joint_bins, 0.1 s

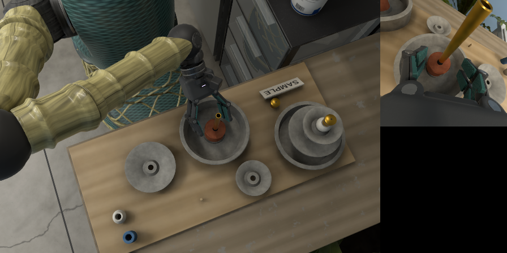R joints 126 8 78 138 69 88 121, 483 141 899, 76 6 -65, 17 -98 11, 78. Torso joints 427. Camera 707 4 1800, -25 8 -97, 33 94 0

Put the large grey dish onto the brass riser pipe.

133 126 131 128 141 131 118 157 128
